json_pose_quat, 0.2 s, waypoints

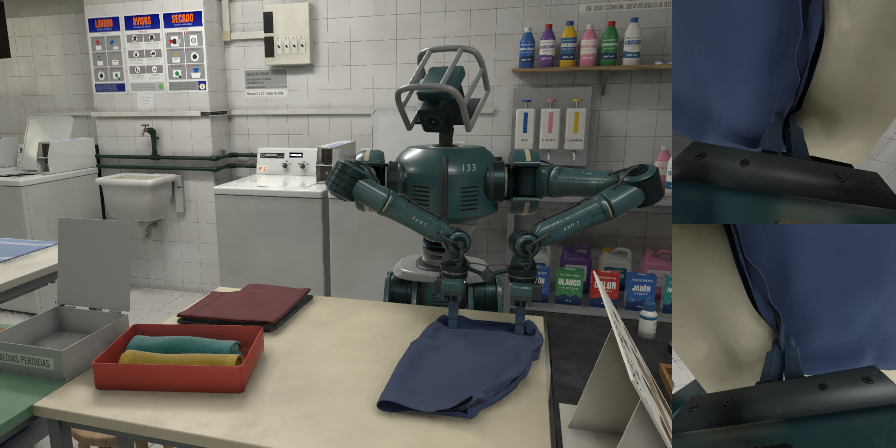R 326 26 837, 5 0 -100, 99 -15 5, 5. L 341 182 837, 5 0 -100, -99 13 -5, 7. Base. Camera 1724 -12 1397, -96 -17 -22, -17 98 -2
{"right": {"position": [0.326, 0.026, 0.837], "rotation": [0.017, 0.757, 0.653, 0.017], "gripper": 0.005}, "left": {"position": [0.341, 0.182, 0.837], "rotation": [0.016, -0.659, 0.752, -0.017], "gripper": 0.007}, "base": [0.000, 0.000, 0.000]}

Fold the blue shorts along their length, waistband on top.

{"right": {"position": [0.330, 0.024, 0.843], "rotation": [0.021, 0.757, 0.653, 0.017], "gripper": 0.004}, "left": {"position": [0.343, 0.183, 0.841], "rotation": [0.013, -0.659, 0.752, -0.019], "gripper": 0.006}}
